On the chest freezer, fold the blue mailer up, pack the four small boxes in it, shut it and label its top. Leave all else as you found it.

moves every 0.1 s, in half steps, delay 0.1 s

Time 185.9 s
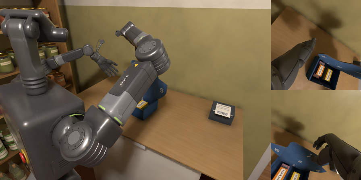C529 R510575474511599513562483577024t515527624i524567625m506566625r490541566l479539560e514541373 L467602495578544455491437423029t555396574i526359600m504346602r482355598l460378585e356587470

R504532500i500496500m500495500
R503530501t500503500i500496500m500495500
R502518499t500504500i500496500m500495500
R501506497i500496500m500495500
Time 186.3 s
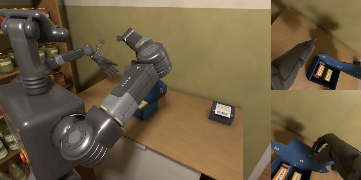C529 R511582475511599513562483577015t515531624i524562625m506560625r490541566l479539560e516544373 L467602495578544455491437423029t556396575i526359600m504346602r482355598l460377585e356587470

Rt500504500i500496500m500495500
Rt500504500i500496500m500495500
Rt500504500i500496500m500495500
Rt499504500i500496500
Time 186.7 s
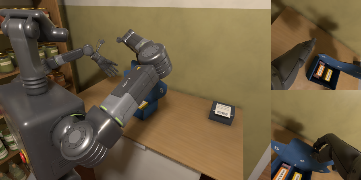C529 R511583475511599513562483577006t516535624i524558625m506554625r490541566l479539560e516544374 L467602495578544455491437423029t556396575i526359600m504346602r482355598l460377585e356587470

Rt499500500i500495500m500499500
R499498494506500494500i500495500
R493500485518500484500t501507498i499498499m499495498e507482481
R487500480530500476500t502521492i498494496m499490494r500500498l500500498e511476472
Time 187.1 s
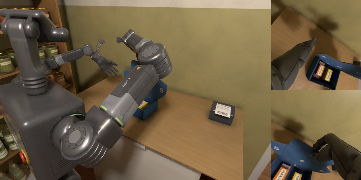C529 R511583475512598514562481576001t515536625i524553626m507553626r490541566l479539560e516544373 L467602495578544455491437423029t556396575i526359600m504346602r482355598l460377585e356587470

R485502476533500474500t504531485i496489493m498485491r500500497l501500497e509478473
R485502476533500474500t504532484i496486493m498483490
R486502478533500474500t504530485r500500497l501501497
R486504481533502474500r500500497
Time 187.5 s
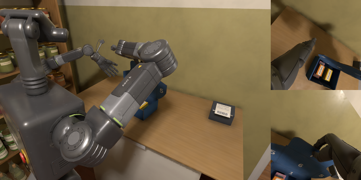C529 R509584472528590534556456570000t515540623i522553624m508552626r490540563l479539557e518540368 L467602495578544455491437423029t556396575i526359600m504346602r482355598l460377585e356587470

R487508480533502474500i500485493m497482489l500500498
R486512481532500473500r500500497l500500498
R487516482532500473500
R488522484532500473500t503529486i495486494r500501497l500501498e501536528
